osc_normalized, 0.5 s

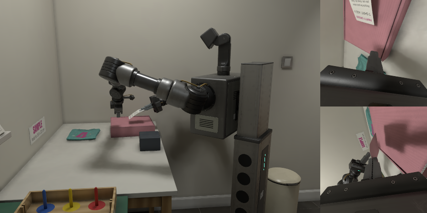R 614 -52 152, 44 84 -30, -22 -22 -95, 0. L 662 125 141, 42 -40 -82, -59 56 -58, 0. Base. Camera -487 1250 534, 58 -79 -21, -80 -59 0

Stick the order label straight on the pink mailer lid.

[0.336, -0.012, -0.083, -0.056, 0.053, 0.013, 0.99, 0.001, -0.002, -0.001, 0.000, 0.000, 0.000, 0.95, 0.000, 0.000, 0.000]
